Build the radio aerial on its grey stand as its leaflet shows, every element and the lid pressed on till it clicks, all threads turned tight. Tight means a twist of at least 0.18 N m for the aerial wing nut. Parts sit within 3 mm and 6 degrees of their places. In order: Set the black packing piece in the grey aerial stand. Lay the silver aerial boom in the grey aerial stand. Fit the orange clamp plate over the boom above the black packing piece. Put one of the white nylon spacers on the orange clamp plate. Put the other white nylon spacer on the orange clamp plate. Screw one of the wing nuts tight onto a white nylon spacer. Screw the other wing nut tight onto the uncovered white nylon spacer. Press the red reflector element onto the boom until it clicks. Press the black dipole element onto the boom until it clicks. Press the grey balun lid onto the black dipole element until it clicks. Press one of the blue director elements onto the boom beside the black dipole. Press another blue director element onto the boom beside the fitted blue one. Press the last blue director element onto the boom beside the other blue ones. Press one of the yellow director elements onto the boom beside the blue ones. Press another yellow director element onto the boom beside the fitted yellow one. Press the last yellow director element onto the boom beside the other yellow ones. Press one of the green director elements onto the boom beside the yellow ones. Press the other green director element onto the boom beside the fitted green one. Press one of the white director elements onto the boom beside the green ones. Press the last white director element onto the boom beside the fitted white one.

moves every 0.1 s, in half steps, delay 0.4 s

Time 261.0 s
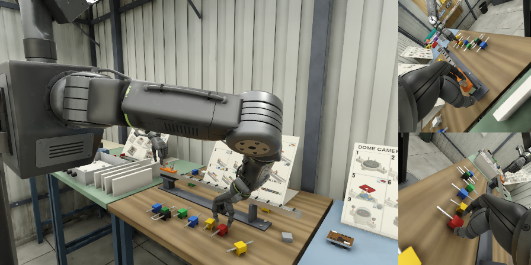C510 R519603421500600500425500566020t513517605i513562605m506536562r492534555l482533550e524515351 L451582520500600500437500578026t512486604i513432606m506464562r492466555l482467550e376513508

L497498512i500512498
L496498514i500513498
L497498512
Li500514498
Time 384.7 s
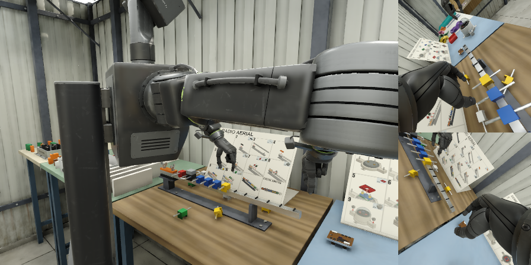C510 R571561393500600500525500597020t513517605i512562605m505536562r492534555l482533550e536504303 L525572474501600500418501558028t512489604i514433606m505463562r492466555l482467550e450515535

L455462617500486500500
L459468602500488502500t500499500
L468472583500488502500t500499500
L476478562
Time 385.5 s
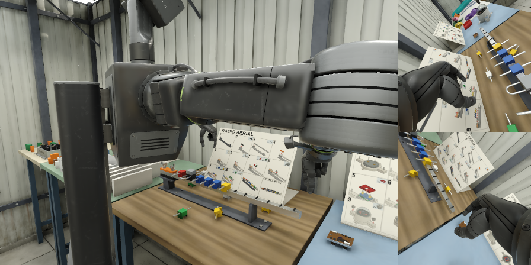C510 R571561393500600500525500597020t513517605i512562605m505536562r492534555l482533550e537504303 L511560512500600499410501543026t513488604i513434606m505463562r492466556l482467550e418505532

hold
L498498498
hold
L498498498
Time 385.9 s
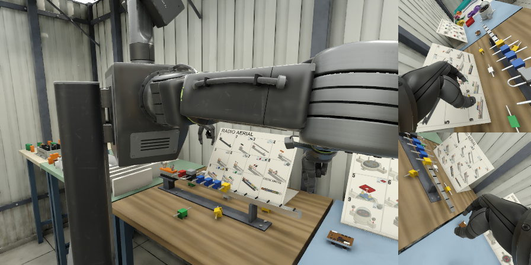C510 R571561393500600500525500597020t513517605i512562605m505536562r492534555l482533550e537504303 L510559515500600500409500542026t513487604i513434606m505463562r492466556l482467550e416505531

L499498496
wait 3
B499499501
B494495506
B483487515
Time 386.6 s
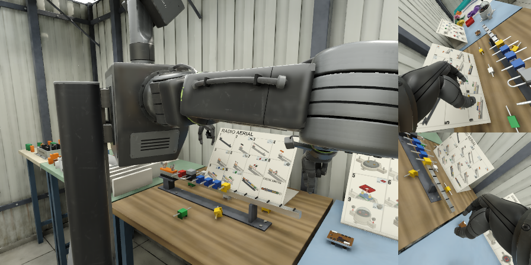C510 R571561393500600500525500597020t513517605i512562605m505536562r492534555l482533550e537504303 L510559515500600500409500542026t513487604i513434606m505463562r492466556l482467550e416505531

B471477526
B461468535
B456463540
B454462542
B457464540
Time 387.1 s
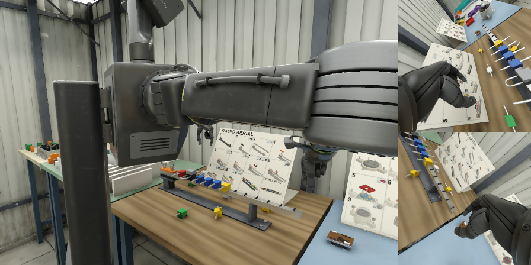C510 R570562393500600499523501597020t513517605i512562605m505536562r492534555l482533550e537504299 L505560513500600499408500539026t513487604i513434606m505463562r492466556l482467550e407505522

B463470535
B472477526
B484487515
hold
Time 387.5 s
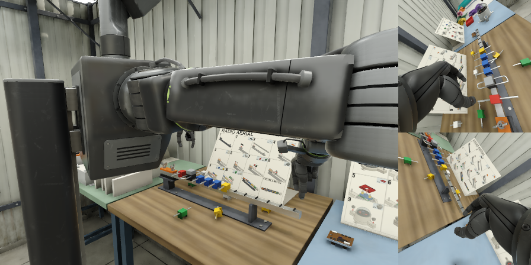C510 R559561382500600500511500599020t513517605i512562605m505536562r492534555l482533550e539504288 L481558494500600500404500528026t513487604i513434606m505463562r492466556l482467550e384505494

hold
hold
hold
hold
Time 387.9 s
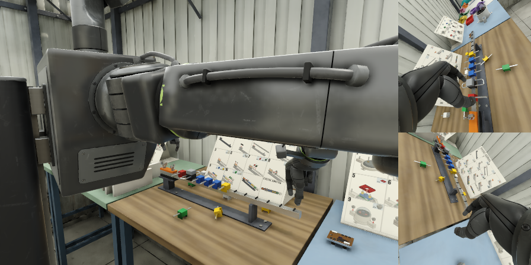C510 R555561377500600500505500600020t513517605i512562605m505536562r492534555l482533550e541504284 L470558484500600501402500522026t513487604i513434606m505463562r492466556l482467550e375505481

hold
hold
hold
hold
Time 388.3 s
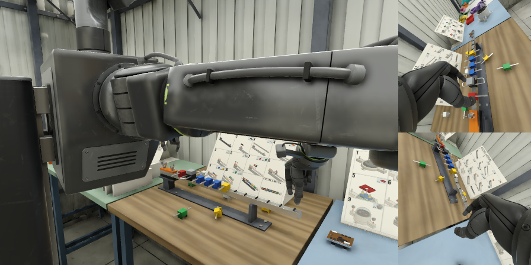C510 R556561379500600499505501600020t513517605i512562605m505536562r492534555l482533550e541504284 L471559486500600500402500522026t513487604i513434606m505463562r492466556l482467550e375505482

hold
hold
L503504490496492501500t500501500i500499499
L508512481490482501500
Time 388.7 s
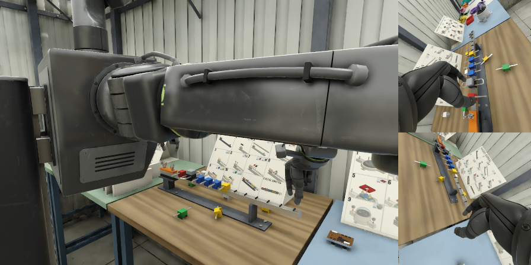C510 R556561378500600500505500600020t513517605i512562605m505536562r492534555l482533550e541504284 L470559485500600500402500522026t513487604i513434606m505463562r492466556l482467550e376505482

L518524472484470502500i500499500
R500500500 L521532464478460501500
L526540455472450500500
L529544447468444498500
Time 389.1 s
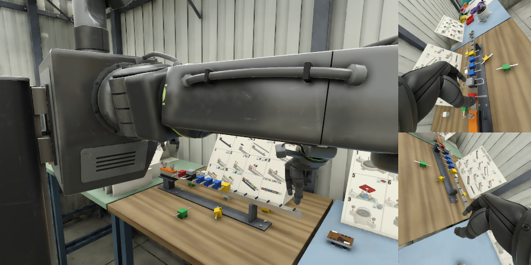C510 R556561378500600500505500600020t513517605i512562605m505536562r492534555l482533550e541504284 L471559485500600499402500520027t513488604i513434605m505463562r492466556l482467550e376505482

L530548441466438496500
L530550439465436492500
L530550439465436488500
L530552439466436484500
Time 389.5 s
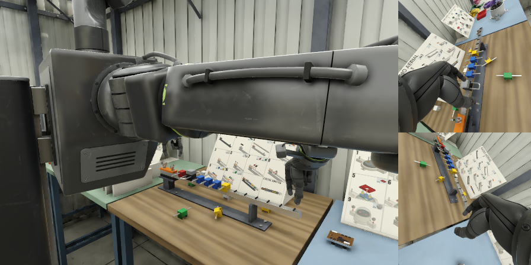C510 R556561379500600500505500600020t513517605i512562605m505536562r492534555l482533550e541504284 L475565478501599485400500495028t513488604i513433605m505463562r492466556l482467550e379507484

L530552439468436482500
L530552437470436478500
L530550437473434474500
L530548437475434473500
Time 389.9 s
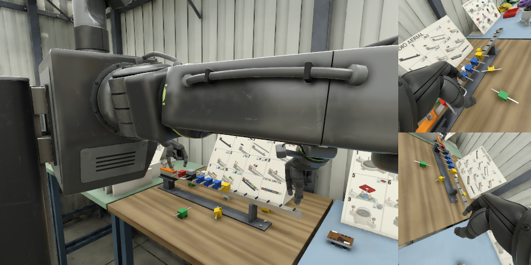C510 R556561379500600500505500600020t513517605i512562605m505536562r492534555l482533550e541504284 L481574468514594468409499459028t513488604i513433606m505463562r492466556l482467550e383511486

L530548437478434469500e558606489
L532548435480436467500
L536550438484436466500
L539552444486440466500e555646430
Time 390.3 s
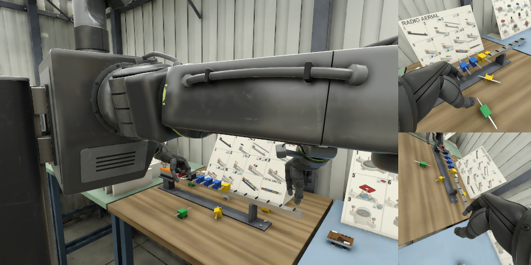C510 R556561379500600500505500600020t513517605i512562605m505536562r492534555l482533550e541504284 L487583457538584462431499428028t513488604i513433606m505463562r492466556l482467550e390523487

L552552468491450473500e542632421
L563552496494464481500e532606421
L568544523497480490500e524572438
L562538534e518548454
